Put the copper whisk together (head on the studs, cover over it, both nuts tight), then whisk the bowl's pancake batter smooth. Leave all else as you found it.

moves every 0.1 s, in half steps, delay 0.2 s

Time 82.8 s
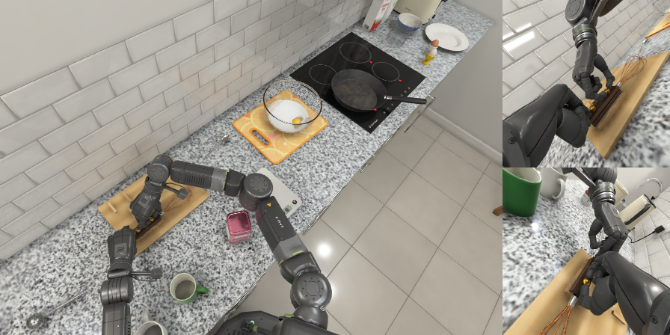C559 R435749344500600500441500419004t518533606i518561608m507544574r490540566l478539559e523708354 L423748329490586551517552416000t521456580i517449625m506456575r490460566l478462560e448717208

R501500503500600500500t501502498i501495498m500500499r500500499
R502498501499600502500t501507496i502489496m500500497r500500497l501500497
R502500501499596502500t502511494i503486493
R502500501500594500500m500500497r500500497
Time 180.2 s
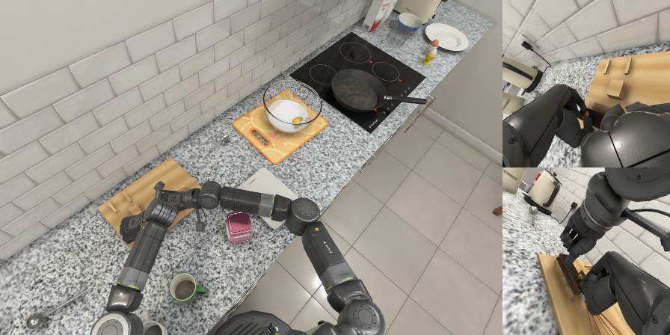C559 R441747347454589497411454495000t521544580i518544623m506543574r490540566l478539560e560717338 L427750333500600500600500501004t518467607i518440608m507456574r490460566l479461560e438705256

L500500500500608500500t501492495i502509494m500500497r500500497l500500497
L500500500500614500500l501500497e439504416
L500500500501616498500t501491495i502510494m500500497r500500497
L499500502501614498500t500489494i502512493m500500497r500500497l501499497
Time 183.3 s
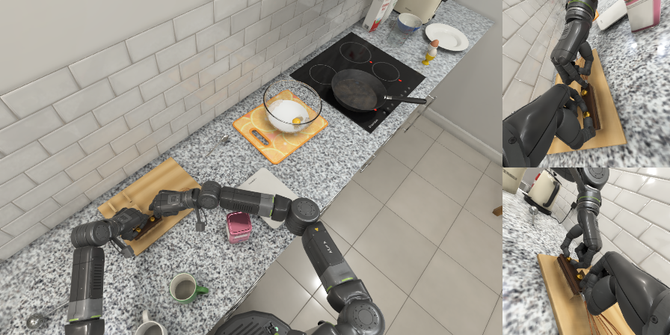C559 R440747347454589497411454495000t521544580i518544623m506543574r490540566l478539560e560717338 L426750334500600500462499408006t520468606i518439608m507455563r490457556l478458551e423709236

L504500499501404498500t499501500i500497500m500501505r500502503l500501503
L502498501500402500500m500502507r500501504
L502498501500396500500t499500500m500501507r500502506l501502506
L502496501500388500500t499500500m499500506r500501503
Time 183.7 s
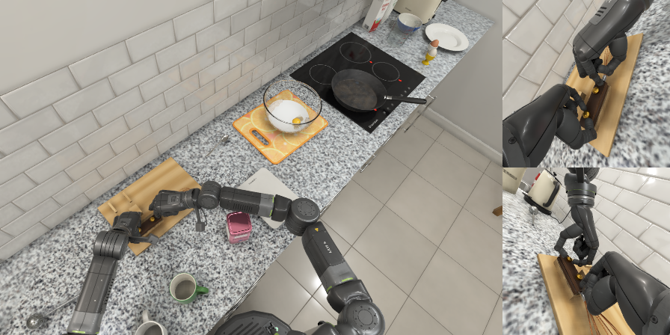C559 R441747347454589497411454495000t521544580i518544623m506543574r490540566l478539560e560717338 L426750333500600500524500403010t519471606i518435608m507456566r490458558l478459553e421705233

L503500499500384500500t499500500r500500502l500500503
L504498499499382502500m500499503r500500502l500500502e554492582
L504498499499380502500
L504498501499382502500m500500501r500500502
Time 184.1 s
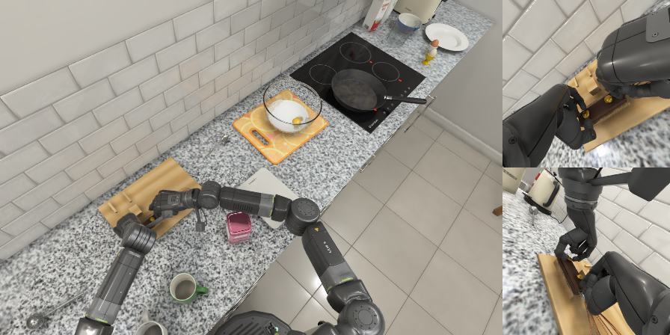C559 R441747347454589497411454495000t521544580i518544623m506543574r490540566l478539560e560717338 L426750333501600500582500443010t518471606i518435608m506457573r490459562l478460558e428703244

L504500499498410499500r500500502l500500501
L503502499498454499500
L501500498r500501501
hold
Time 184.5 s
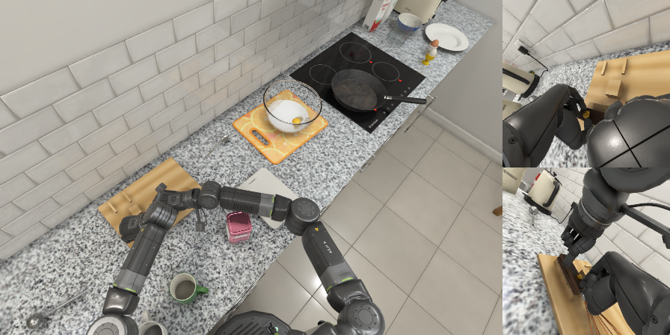C559 R441747347454589497411454495000t521544580i518544623m506543574r490540566l478539560e560717338 L427749333500600500600500507011t518471606i518435608m506457574r490459565l478461559e439704257

hold
hold
L500500500498504499500t500496500i500504500
L498500499500510500500t500495500i500505500
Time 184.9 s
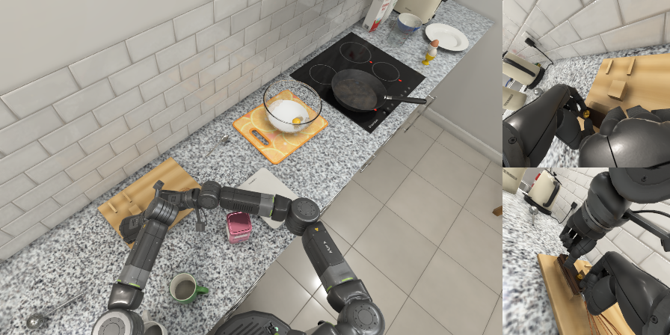C559 R441747347454589497411454495000t521544580i518544623m506543574r490540566l478539560e560717338 L427750333500600500600500509011t518471606i518435608m506457574r490460566l478461560e439704257

L498500499500512500500i500505500e489492488
L498498499500520500500i501506500
L499498502500550500500t500499500i500501500
L500500500500586500500t500498500i500500499
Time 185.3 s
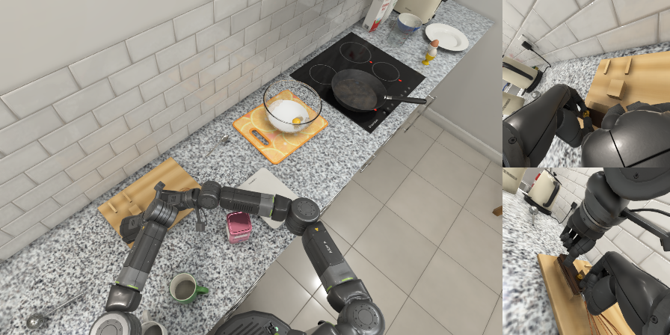C559 R441747347454589497411454495000t521544580i518544623m506543574r490540566l478539560e560717338 L427749333500600500600500501003t518466607i518440609m506457574r490460566l478461560e438703255

L500500500501608498500t500499498i501505497m500500499l501500499
L498500499501614498500i501506497m500500498r500499498l501500498e437502413
L498500499500614500500t500498498i501507497m500500497
L500500500500614500500t500496498i501506498m500500497r500500497l500500498
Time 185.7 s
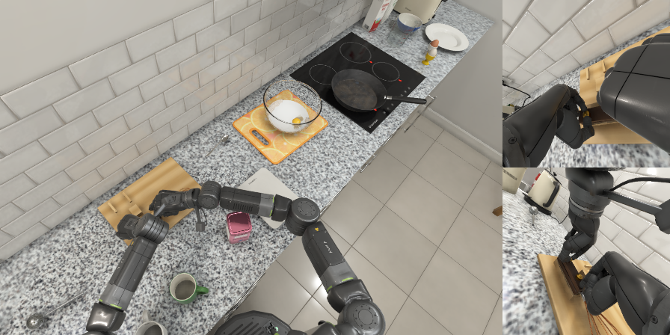C559 R441747347454589497411454495000t521544580i518544623m506543574r490540566l478539560e560717338 L426750333500600500581500441003t518467606i518441608m506457573r490460565l479461559e426704242

L502500501500608500500t500495498i501507498m500500497r500500497l500500498e474506450
L499500502501600498500i501507497m500500497
L499500502501596498500t500494497i501508496r500499498l500499498
L499500502501594498500t501493496
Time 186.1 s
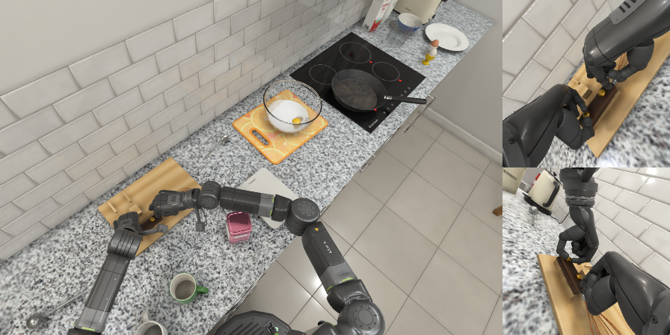C559 R441747347454589497411454495000t521544580i518544623m506543574r490540566l478539560e560717338 L426750333499600499522500403003t518467606i518441608m506457569r490459562l479461556e421704232

L499500502500594500500
L499500502500594500500t501492496i502509495m500499498r499499498l500500499
L500500500501594498500
L502500501501570498500t500491495i502511495l500500499
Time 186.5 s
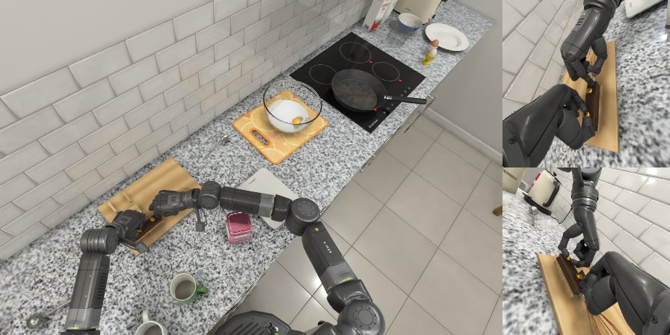C559 R441747347454589497411454495000t521544580i518544623m506543574r490540566l478539560e560717338 L426750334499600500461499408003t518467606i518441608m506456568r490459560l478460555e424709237

L503500499501536498500t500489495i502512494m500500499r500500499l500500499
hold
Lt501488494i503513493m500500498r500499499l501499499
hold
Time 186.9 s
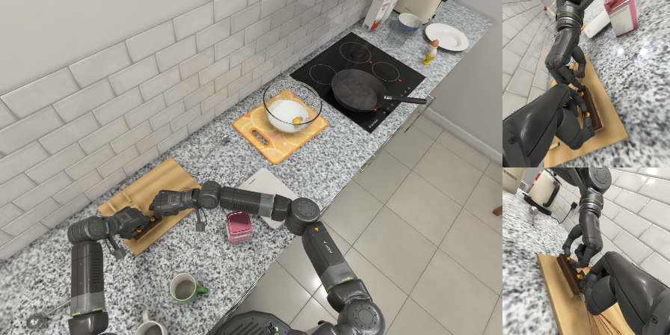C559 R441747347454589497411454495000t521544580i518544623m506543574r490540566l478539560e560717338 L426750334500600501435501424003t518466606i518441609m506456566r490458559l478460553e428709244

L500500500t501492496i499509495m500500499r500500499l500500499
L500500500498496499500t501499499i493500499m500500501r500501500l500501500
L498500499500480500500t501501500i493498500l500501501e485496483
L496500499499448502500t501502500i498498500r500500501
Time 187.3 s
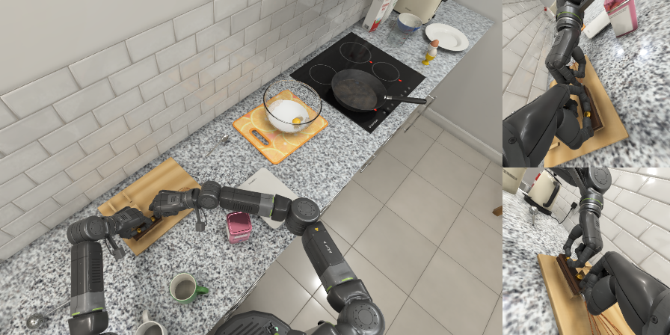C559 R441747347454589497411454495000t521544580i518544623m506543574r490540566l478539560e560717338 L426750334500600500435500424003t517466606i521442609m506456565r490458558l478459552e429709244

L496500499500420500500t500503500i499497500
L499500497500408500500t500504500i499497500
L501498498501406498500t500504500i499494499m500501503r500500502l500500502
L504498499501406498500t500502500i499496499m500501505r500502503l500500503
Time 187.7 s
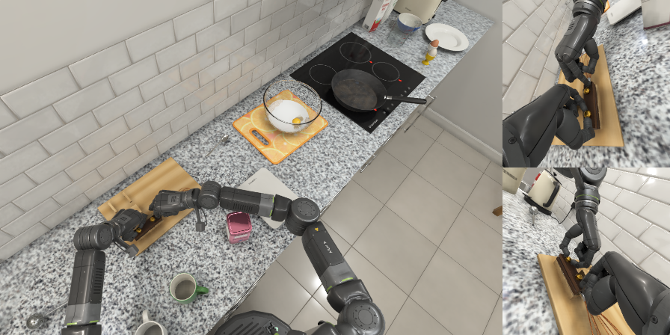C559 R440747347454589497411454495000t521544580i518544623m506543574r490540566l478539560e560717338 L425750334499600500474499403008t517469606i518438609m506456565r490458559l478460553e422707234

L504498499500404500500i500498499m500500506r500502504l500500503
L504498499500400500500m500500505r500502503
L502498501500394500500i500501500r500500502l500500502
L502498501500388500500m500500502r500500502
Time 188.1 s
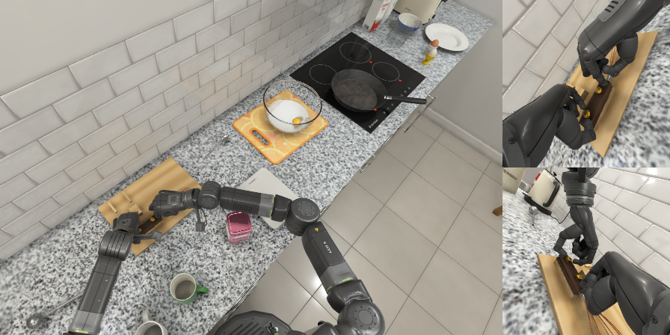C559 R441747347454589497411454495000t521544580i518544623m506543574r490540566l478539560e560717338 L426750333500600499536499407011t518472606i518434608m506456572r490460563l478460557e421703233

L502498501500382500500r500500502l501500501
L504498499499380502500r500500502e558492583
L504500499499380502500l501501501
L504498499497390501500
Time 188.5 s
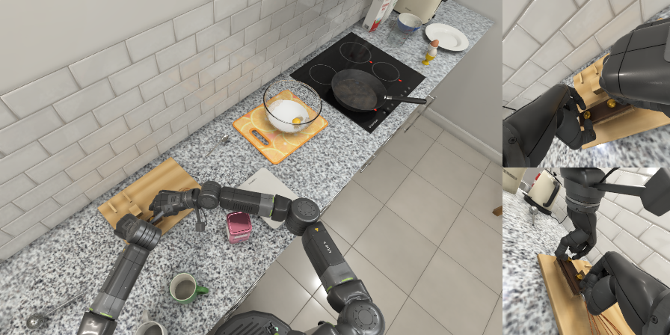C559 R440747347454589497411454495000t521544580i518544623m506543574r490540566l478539560e560717338 L426750333500600500590500457011t518472606i517435608m506457574r490460565l478460558e429702245

L504500499498424499500
hold
hold
L500500500500500500500
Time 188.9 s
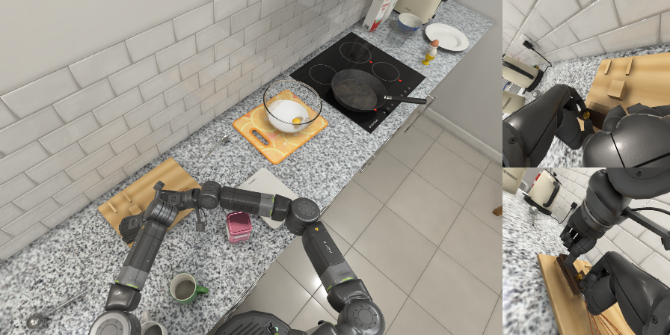C559 R441747347454589497411454495000t521544580i518544623m506543574r490540566l478539560e560717338 L427749333500600500600500509011t518471606i517435608m506457574r490460566l479461559e439702257

hold
hold
hold
L500500500500504500500t500495500i501505500
L500500500500510500500
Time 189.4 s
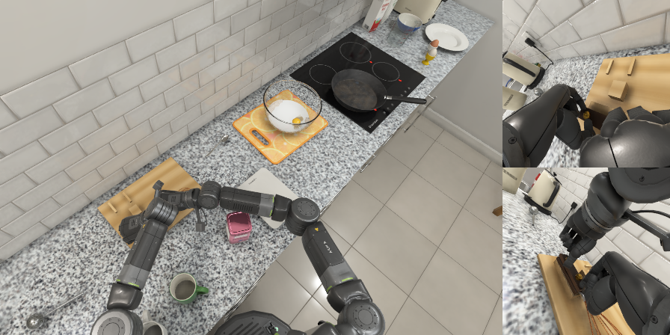C559 R441747347454589497411454495000t521544580i518544623m506543574r490540566l478539560e560717338 L427750333500600500600500509011t518471606i517435608m506457574r490460566l479461559e439702257

L500500500500512500500i501505500
L500498500500520500500t500498500i500505500e484492484
L500498500500550500500i500503500
L500500500500586500500t500501499i500502499
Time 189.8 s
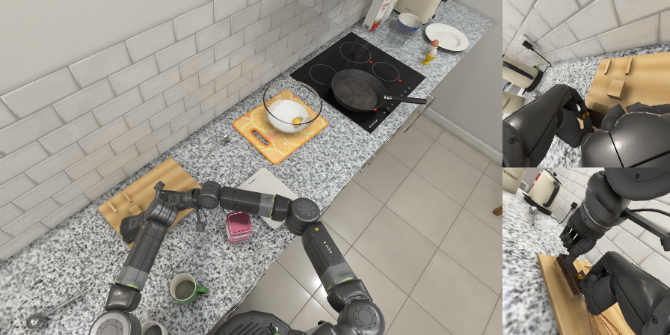C559 R441747347454589497411454495000t521544580i518544623m506543574r490540566l478539560e560717338 L427750333500600500600500503004t518467606i518440608m506457574r490460566l479461559e437702255

L498500499500608500500t500495497i501507496m500500498r500499498l500500499e432500416
L498500499501614498500m500500497r500500497l500500497
L500498500499614497500m500500497r500500497
L500500500500612500500t500494497i501507497m500500497r500500497l500500498
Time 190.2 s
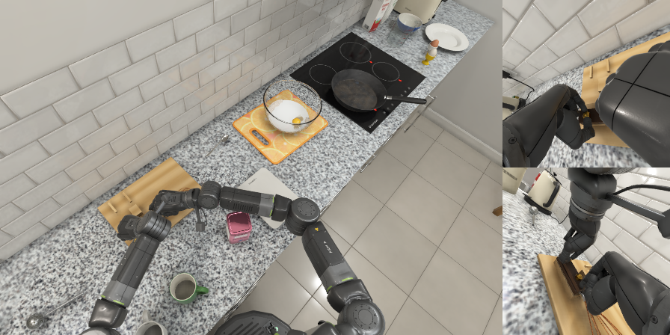C559 R441747347454589497411454495000t521544580i518544623m506543574r490540566l478539560e560717338 L426750333499600500586500449003t518467606i518441608m506457573r490460565l479461559e426702242

L499500502500608500500t501493497i502508497m500500497l500499498e474504450
L499500502502600501500t501492496i502509496m500500497r500499498
L499498502501596498500
L499500502501592498500t501491495i501510495m500499498r500499498l500500498
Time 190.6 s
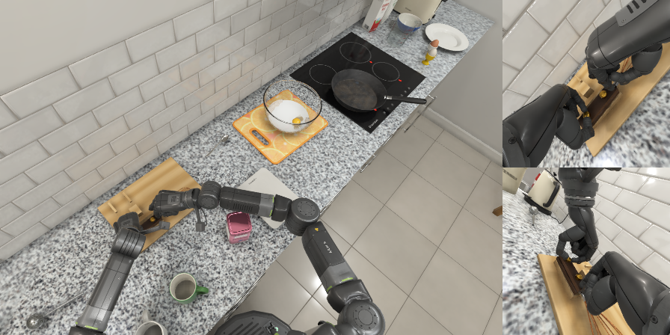C559 R441747347454589497411454495000t521544580i518544623m506543574r490540566l478539560e560717338 L426750333500600499530500404003t518467606i519441608m506456569r490460561l478460555e421703232

L499500502501592498500
L499500502500594500500t501489494i502511494m500500498r500499498
L499500502500596500500
L500500500501570498500t501488493i502513493m500500499r500499498l501499499
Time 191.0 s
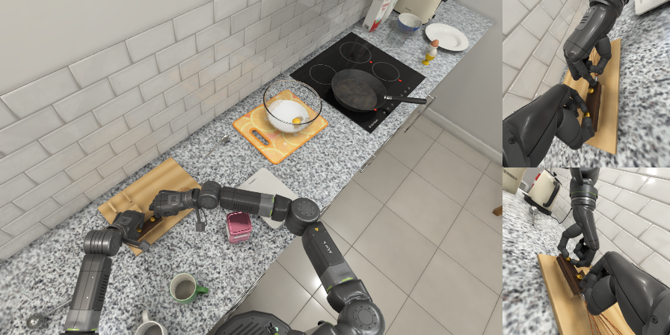C559 R441747347454589497411454495000t521544580i518544623m506543574r490540566l478539560e560717338 L426750334500600500469500405004t518467607i518441608m506456566r490459559l478460553e423708236

L501500498501536498500
Lt501487492i502513492m500499499l500499499
hold
Lt501486492i503515491m500500498r499499499l500500499
